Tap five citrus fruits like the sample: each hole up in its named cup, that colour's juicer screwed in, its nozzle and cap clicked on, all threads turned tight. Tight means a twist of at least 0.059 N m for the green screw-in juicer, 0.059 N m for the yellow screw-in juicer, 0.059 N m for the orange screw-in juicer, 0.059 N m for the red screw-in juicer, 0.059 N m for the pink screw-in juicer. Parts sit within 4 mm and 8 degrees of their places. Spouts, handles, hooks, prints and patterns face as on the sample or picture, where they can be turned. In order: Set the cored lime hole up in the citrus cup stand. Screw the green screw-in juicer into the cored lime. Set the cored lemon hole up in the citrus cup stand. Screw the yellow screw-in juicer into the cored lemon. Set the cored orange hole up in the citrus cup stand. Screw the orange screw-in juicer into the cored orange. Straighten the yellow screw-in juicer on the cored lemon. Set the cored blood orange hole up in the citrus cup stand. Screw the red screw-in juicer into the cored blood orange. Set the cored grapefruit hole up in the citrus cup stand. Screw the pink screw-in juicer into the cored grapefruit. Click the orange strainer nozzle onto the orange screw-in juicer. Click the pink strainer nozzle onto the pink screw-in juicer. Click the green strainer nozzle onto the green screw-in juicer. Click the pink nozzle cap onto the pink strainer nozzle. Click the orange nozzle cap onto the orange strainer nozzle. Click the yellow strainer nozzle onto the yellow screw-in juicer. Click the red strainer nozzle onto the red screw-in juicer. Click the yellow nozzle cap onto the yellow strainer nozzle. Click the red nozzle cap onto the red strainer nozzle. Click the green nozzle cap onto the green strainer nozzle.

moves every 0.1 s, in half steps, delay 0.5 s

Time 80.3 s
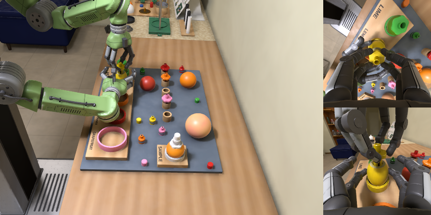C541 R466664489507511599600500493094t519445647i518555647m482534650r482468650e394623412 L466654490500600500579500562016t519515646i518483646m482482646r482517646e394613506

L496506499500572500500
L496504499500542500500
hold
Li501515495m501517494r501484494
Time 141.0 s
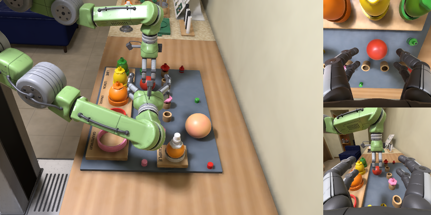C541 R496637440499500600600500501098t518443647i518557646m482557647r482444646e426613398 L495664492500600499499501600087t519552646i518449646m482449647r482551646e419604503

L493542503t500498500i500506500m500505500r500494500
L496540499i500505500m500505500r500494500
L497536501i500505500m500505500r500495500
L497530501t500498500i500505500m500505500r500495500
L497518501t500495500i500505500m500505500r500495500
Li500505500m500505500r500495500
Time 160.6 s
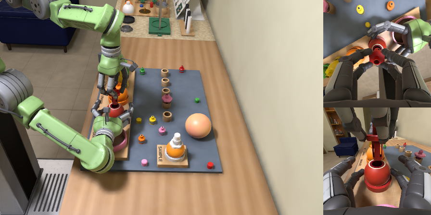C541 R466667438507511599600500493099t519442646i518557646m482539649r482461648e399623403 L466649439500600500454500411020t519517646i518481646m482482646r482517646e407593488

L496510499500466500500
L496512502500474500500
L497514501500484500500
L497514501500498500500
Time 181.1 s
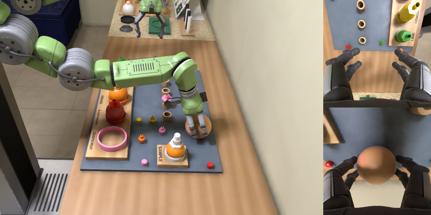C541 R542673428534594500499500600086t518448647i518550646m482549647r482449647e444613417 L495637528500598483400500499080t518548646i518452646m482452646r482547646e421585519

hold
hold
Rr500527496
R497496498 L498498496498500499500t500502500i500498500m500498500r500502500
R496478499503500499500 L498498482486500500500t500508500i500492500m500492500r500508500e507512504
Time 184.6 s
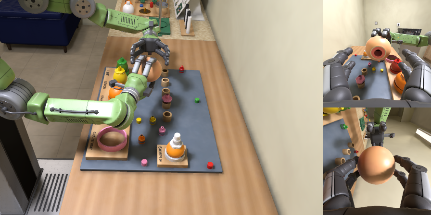C541 R495637457533500594500400500076t518453647i518545647m482543647r482454647e398635408 L496637478501500400400500499114t518565646i518435647m482436647r482564647e428604521

L494498465t500498500i500505500m500505500r500495500
R497496501 L495498471t500497500i500505500m500505500r500495500
L497500483t500496500i500505500m500505500r500495500
Lt500496500i500505500m500505500r500495500
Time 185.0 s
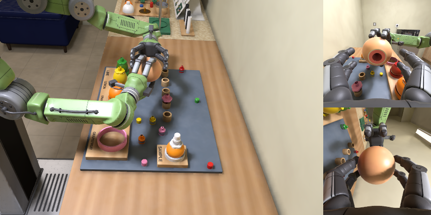C541 R495637457533500594500400500076t518453647i518545647m482543647r482454647e398635408 L496637469499498400400500501102t518559646i518441647m482441647r482559647e428605518

L497498501t500496500i500505500m500505500r500495500
Lt500496500i500501500m500506500r500495500
Lt500496500m500501500r500495500
Lt500496500r500499500
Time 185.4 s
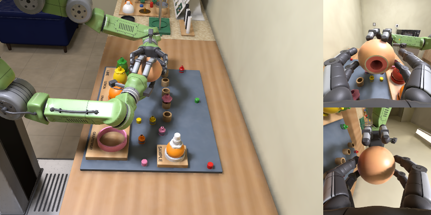C541 R495637457533500594500400500076t518453647i518545647m482543647r482454647e398635408 L495638462499498400400500501094t518557647i518446646m482447646r482553647e426606514

Lt500496500
Lt500496500
hold
Lt500498500i500507500m500507500r500494500
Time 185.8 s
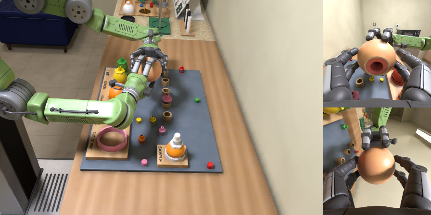C541 R495637457533500594500400500076t518453647i518545647m482543647r482454647e398635408 L495637461499498400400500501086t518552647i518449646m482451646r482549646e426607514

Lt500491500i500518500m500518500r500482499
Lt500483499i500529498m500529498r500472497
Lt500481498i500530497m500531496r500470496
Lm500529496
Rt500513499i500481498m500481498r500521498
Rt500504500i500493500m500494500r500507500 Lm500529496
R497498498t500499500i500501500m500501500r500499500
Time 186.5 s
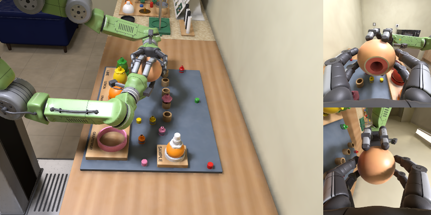C541 R495637457533500594500400500076t518453647i518545647m482543647r482454647e398635408 L495637461499498400400500501081t518547646i518449646m482451646r482547646e426607514

Rt500499500i500501500m500501500
Rt500499500i500502500m500502500r500499500
Rt500499500i500502500m500502500
R498500496t500496500i500506500m500507500r500496500 L496498502
R493500478499496502500t499490500i500512500m500513500r500490500 L494500513506500499500
R487498453498494503500t499490500i500510500r500490500 L489502517514500500500
R486496424491500513500t500495500i500506500r500495500 L481504492529500500500e461510491
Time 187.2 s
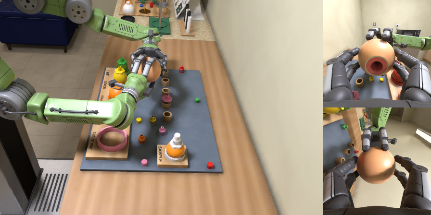C541 R495637456533500594500400500083t519449647i518547647m482545647r482450647e398635408 L495638461499498400400500501075t518544647i518453647m482454647r482544647e426607514

R487496403486506525500t500501500 L470506461540500500500
R491496396480512535500r500501500 L465506444546500499500
R498496401475516541500t500502500r500501500 L467506440546500499500
R503496404473520545500 L469508441546500499500
R506496403473522545500 L471510443544500498500
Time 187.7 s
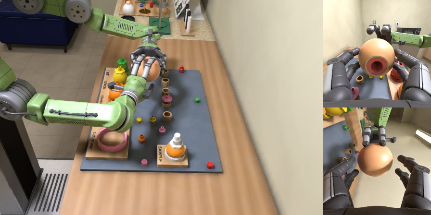C541 R494637452531501595501400501101t518440647i518557647m482556647r482442647e399634407 L494638463499503400400500501074t518544647i518454647m482454647r482544647e424606515

R505496405471524543500 L471510443544498498500
R503496408471526543500 L469510441545498501500e480498472
R502496410470530542500 L468508443545500501500e490506472
R502494410471532541500e519482486 L468508443546500499500e500504467
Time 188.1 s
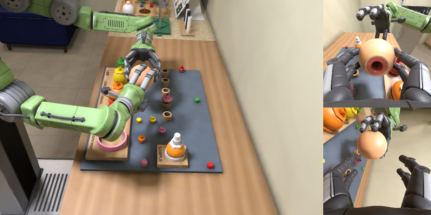C541 R493637434535517592520403511102t518441647i518559647m482559647r482441647e400633403 L489641455499530405400500501074t518544647i518454647m482454647r482544647e413607509

R503494408469530540500e519488486 L467510440546500499500e506494461
R503496408471528541500e543458471 L468510439544500498500
R505494408471528541500 L470510440543500500500
R504494410471528541500 L469510441545500501500
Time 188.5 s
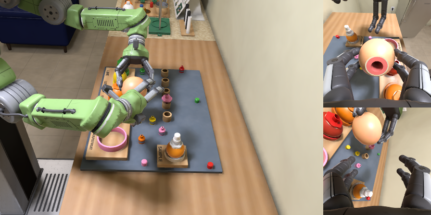C541 R495637411539549578555420523102t518441647i518559647m482559647r482441647e405628398 L483645441500563422400499500074t518544647i518454647m482454647r482544647e407605504

R503500411473526542500 L466516442546500499500
R506494411473526542500e534466481 L469508441544500498500e527480422
R505496412473526542500 L470510444543498500500
R505496415474522540500 L472512448539498499500
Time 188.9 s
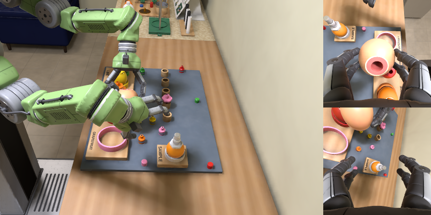C541 R496637391536574556580444523102t518441647i518559647m482559647r482441647e412622392 L477649429500585447400500500074t518544647i518454647m482454647r482544647e408603496

R503494433479518532500 L479514462527500499500
R501498455485514523500 L486520481514500500500
R499498480 L492512497506500499500
R497494498495502504500 L495502504
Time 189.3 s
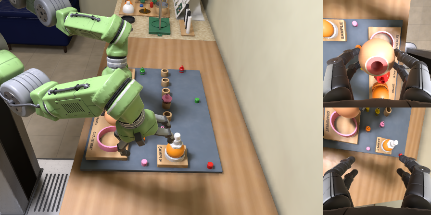C541 R497637371521592535595473514102t518441647i518559647m482559647r482441647e423610386 L471652417500597478400500500074t518544647i518454647m482454647r482544647e413597482

hold
R497496505
hold
hold
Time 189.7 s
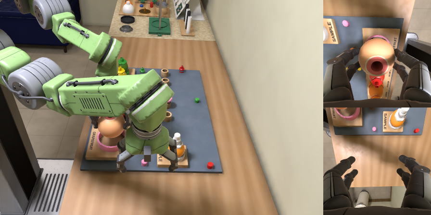C541 R498638356501598520600498502102t518441647i518559647m482559647r482441647e432598381 L467656409500600499400500499074t518544647i518454647m482454647r482544647e416593469

hold
hold
hold
hold
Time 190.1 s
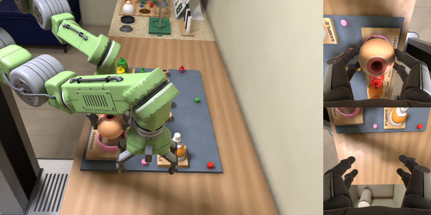C541 R497637355500598518600500501102t518441647i518559647m482559647r482441647e433597381 L467657410500600500400500499074t518544647i518454647m482454647r482544647e416593469

L497494505
R496496507 L498494506
hold
R497498505
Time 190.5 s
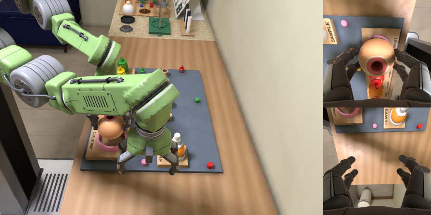C541 R498637355500598518600500501102t518441647i518559647m482559647r482441647e433597381 L467657409500600500400500499074t518544647i518454647m482454647r482544647e416593469

hold
hold
L497512505499500502500
L497528505497500501500
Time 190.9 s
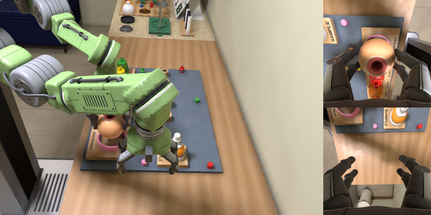C541 R497637355500598518600500501102t518441647i518559647m482559647r482441647e433597381 L467657410500600500400500499074t518544647i518454647m482454647r482544647e416593469

L497536505
L498534503
L498530503
L496522502
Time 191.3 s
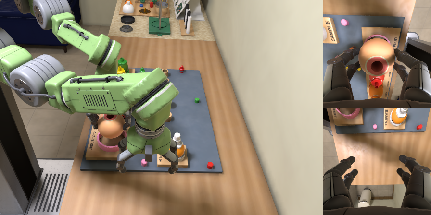C541 R497637356500598518600500501102t518441647i518559647m482559647r482441647e433597382 L467657410500600500400500499074t518544647i518454647m482454647r482544647e416593469

L497510501
hold
hold
hold
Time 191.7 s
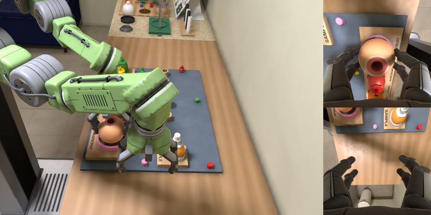C541 R497637356500598518600500501102t518441647i518559647m482559647r482441647e433597382 L467664410500600499400500499074t518544647i518454647m482454647r482544647e416596470

R499496502t500496500i500503500m500504500r500497500 L498500503t500488499i500520498m500521498r500479497
Rt500493500i500507500m500507500r500493500 Lt500496500i500507500m500507500r500493500
Rt500493500 Lt500501500i500499500m500499500r500501500
R497496505503500499500 Lt500501500i500499500m500499500r500501500
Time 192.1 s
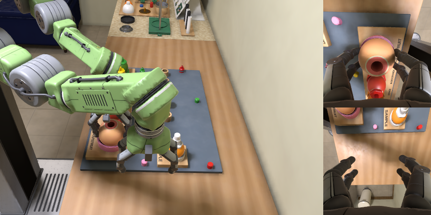C541 R497637356500598518600500501102t518441647i518559647m482559647r482441647e433597382 L467667410500600499400500499074t518544646i518454647m482454647r482545647e416598469

R496498524513500499500 L496498502t500501500i500499500m500499500r500501500
R496500546526500500500 L497494501t500502500i500499500m500499500r500501500
R498500565538500501500 L497474501t500506500i500495500m500495500r500505500
R497500574545500501500 L499448502t500512500i500489500m500489500r500511500
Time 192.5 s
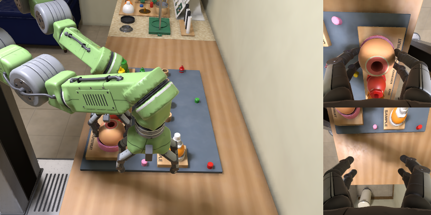C541 R498637356500598518600500501108t518438647i518562647m482562647r482438647e433597382 L467667410500600499400500499075t518545647i518453647m482454647r482545647e416598470

R496500579548500500500 L499422504t500510500i500490500m500490500
R496498579549500499500 L504412512499498502500t500505500i500496500m500496500r500506500
R498498580549500499500 L528436538500490500500
R498500580548500500500 L554478564502482501500
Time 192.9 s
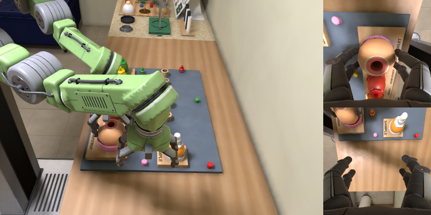C541 R497637360500596526600500501116t518434647i518566647m482565647r482435647e432595381 L467667410500600499400500499081t519547647i518450647m482451647r482548647e416597470

R498504583548500500500 L570508579502478501500
R498504583548500500500 L575520583502478501500
R497502582548500500500e500526507 L572524583502478501500e522502514
R497500582548500500500e502518504 L571524582501476498500e536514526
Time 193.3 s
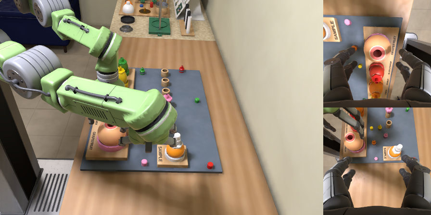C541 R497637379499580559600500501116t518434647i518566647m482565647r482435647e431591381 L468651411500600498400500498101t519558647i518441647m482442647r482558647e416592470

R495502580548500500500e507504504 L571524582501476498500e538518525
R497502582549500499500 L572522583501476498500
R497504582549500499500 L572522583501478498500
R496504579545500501500 L571526582501478498500
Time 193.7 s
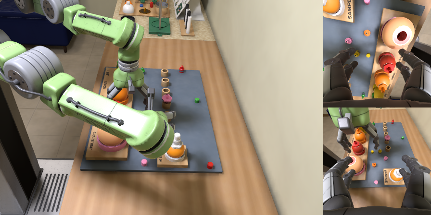C541 R497637394499560580600500501116t518434647i518566647m482565647r482435647e431592382 L480652425499600499401499484100t519558647i518442647m482442647r482558647e421591476

R498502565538500501500 L568524578501478498500
R496500550529502500500e509518508 L563520572501480498500e548508522
R497498527 L549514556501484498500e538510518
R495498511504500501500 L531510540499488497500
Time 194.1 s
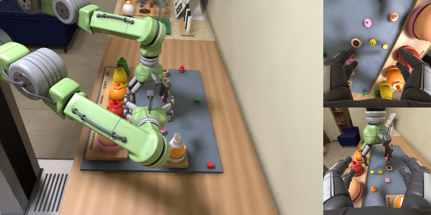C541 R497637411499529596600500502116t518434647i518566647m482565647r482435647e432595385 L496657442499600499405499468100t519558647i518442647m482442647r482558647e429593481

L513504520
L502498508
hold
L497498501500500500500
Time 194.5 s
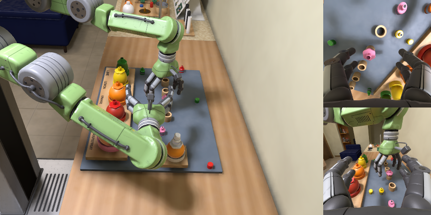C541 R497637425499500600600500501116t518434647i518566647m482565647r482435647e434600388 L512663460499600500412499452100t519558647i518442647m482442647r482558647e439593486

hold
hold
hold
hold
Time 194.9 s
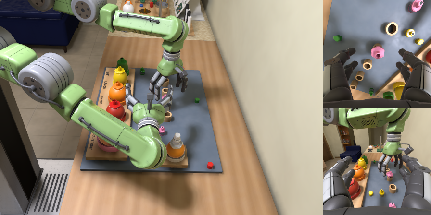C541 R497637426499500600600500501116t518434647i518566647m482565647r482435647e434601389 L515664463500600500414500449100t519558647i518442647m482442647r482558647e442594488

hold
hold
R497498501 L497500501
L497502501
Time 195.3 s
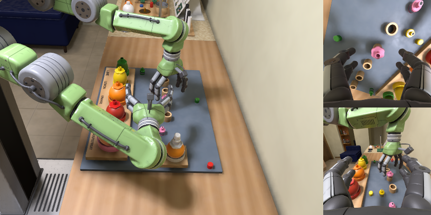C541 R497637426499500600600500501116t518434647i518566647m482565647r482435647e434601389 L515664463500600500414499449100t519558647i518442647m482442647r482558647e442594488

hold
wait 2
L496512502t500495500i500504500m500504500r500496500
L496526502
L496532502i500504500m500504500r500496500
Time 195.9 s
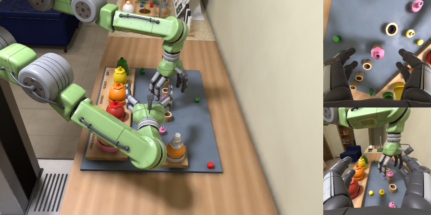C541 R497637425499500600600500501116t518434647i518566647m482565647r482435647e434601389 L515664463500600500414499449100t519558647i518442647m482442647r482558647e442594488

L497526501t500498500i500504500m500504500r500496500
Li500504500m500504500r500496500
L496504502t500498500i500504500m500504500r500496500
R496498502 Lt500498500i500504500m500504500r500495500
Lt500497500i500504500m500505500r500495500
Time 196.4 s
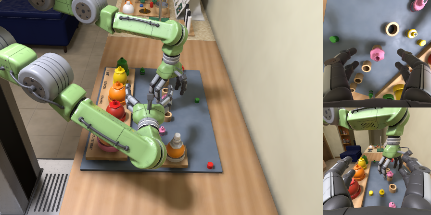C541 R497637425499500600600500501116t518434647i518566647m482565647r482435647e434601389 L515668463499600500414499449092t519553647i518445647m482445647r482555647e442595488

Lt500497500i500504500m500505500r500495500
Lt500497500i500505500m500505500r500495500
Lt500497500i500505500m500505500r500495500
Lt500497500i500505500m500505500r500495500
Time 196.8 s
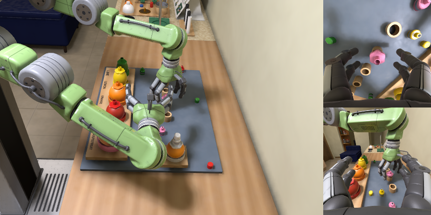C541 R497637425499500600600500501116t518434647i518566647m482565647r482435647e434601389 L515671463500600500414499449087t519552647i518449647m482449647r482551647e442596488

Lt500496500i500505500m500505500r500495500
Li500505500m500505500r500495500
Lt500496500i500505500m500505500r500495500
Lt500495500i500505500m500505500r500495500
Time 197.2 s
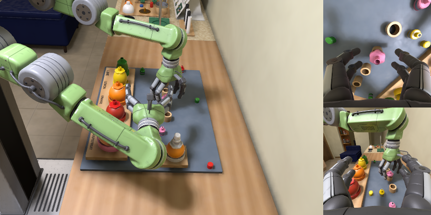C541 R497637425499500600600500501116t518434647i518566647m482565647r482435647e434601389 L515671463500600500414499449078t519548647i518454647m482455647r482545647e442596488

Lt500495500i500505500m500505500r500495500
Lt500495500i500505500m500505500r500495500
Lt500495500i500505500m500505500r500495500
Lt500495500i500505500m500505500r500495500
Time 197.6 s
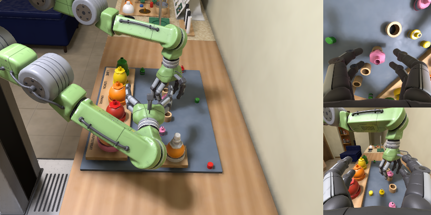C541 R497637425499500600600500501116t518434647i518566647m482565647r482435647e434601389 L515671463500600500414499449068t519544647i518460647m482461647r482539647e442596488

Lt500495500i500505500m500505500r500495500
Lt500495500i500505500m500505500r500495500
Lt500495500i500505500m500506500r500494500
Lt500495500i500506500m500506500r500495500
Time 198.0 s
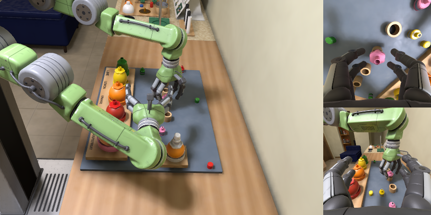C541 R497637425499500600600500501116t518434647i518566647m482565647r482435647e434601389 L515671463500600500414499449057t518538647i518465647m482466647r482534647e442596488

Lt500495500i500506500m500505500r500495500
Lt500495500i500506500m500506500r500495500
Lt500495500i500506500m500506500r500494500
Lt500495500i500506500m500506500r500495500
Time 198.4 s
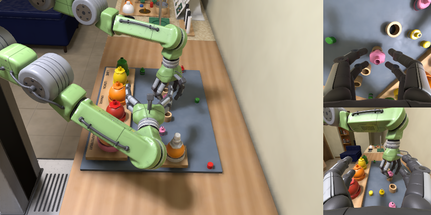C541 R497637425499500600600500501116t518434647i518566647m482565647r482435647e434601389 L515671463500600500414499449045t518532647i518471647m482472647r482528647e442596488

Lt500495500i500506500m500506500r500494500
Lt500495500i500503500m500506500r500499500
Lt500495500i500500499m500501499
Lt500498499i500506498m500505498r500494498
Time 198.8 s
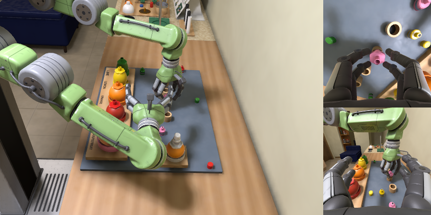C541 R497637425499500600600500501116t518434647i518566647m482565647r482435647e434601389 L515671463500600500414499449032t518526647i518478647m482479647r482522647e442596488

Lt500494498i500512496m500511496r500487496
Lt500494497i500514495m500513495r500486495
Li500512496m500512496
Lm500510496
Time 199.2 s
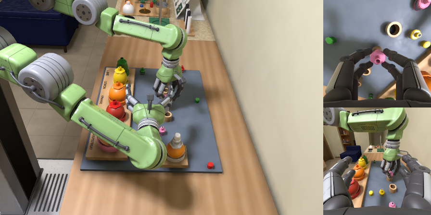C541 R497637425499500600600500501116t518434647i518566647m482565647r482435647e434601389 L515671463500600500414500449023t519521647i518481647m482483648r482520648e442596488

hold
hold
R478508493498508499500e468526505 L496476502t500493498i500512496m500511496r500486495
R459520483496516499500e431546510 L496454499e502490501
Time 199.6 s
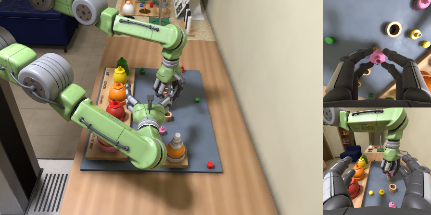C541 R497637425499500600600500501116t518434647i518566647m482565647r482435647e434601389 L515671463500600500414499449021t519520646i518483646m482484646r482518647e442596488

R435532472494524501500 L484436487501498498500
R420538465494530501500e389546523 L468434472501494498500t499492498i500513496m500512496e493494493
R411544461493532500500 L448444452500490500500t499492497i500514495m500513495r500484494
R411546461492532502500 L432460432500486500500t499491497i500515495m500514495
R420548465493530503500 L426470423500484500500t500492497i500514495m500513495r500485494
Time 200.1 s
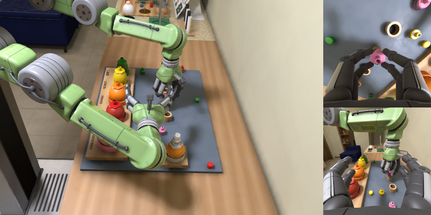C541 R497637425499500600600500501116t518434647i518566647m482565647r482435647e431602389 L515671463500600500414499449021t519520646i518483646m482484646r482518647e442595488

R433550471496526502500 L425470422499484502500t500493497i500512495m500512495r500486495
R453554481497518501500 L425470422501484503500t500494498i500511496m500511496r500487496
R472554489497510501500 L426470423501482503500m500510497r500488496
R486546496 L427470421499482502500t499492498i500513496m500512496r500485495
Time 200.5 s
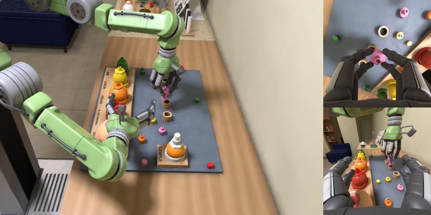C541 R482646417521505598598500479116t518434647i518566647m482565647r482435647e408612394 L509657457501600500416500446020t519519646i518483646m482485646r482518647e437594486

R494536498 L425470422499484502500t499492497i500513495r500485494
R496520502 L425468422500484500500r500486495
R496506502 L425468425500484500500t500493497i500511496m500510496r500487495
L431474431499486502500t500494498i500510497r500488496e479486467
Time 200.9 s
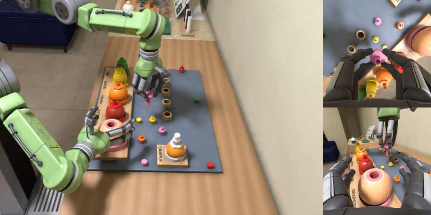C541 R469655410538509592593500462116t518434647i518566647m482565647r482435647e394615400 L496652443501600500422501437020t519519646i518483646m482485646r482518647e428592481

L440480442499488502500i500511496e485498468
R499498502500502500500 L461500460499492502500t500492497i500513495m500512495r500485494e491508477
Re499502502 L482516481500496500500e496512488
L492516495
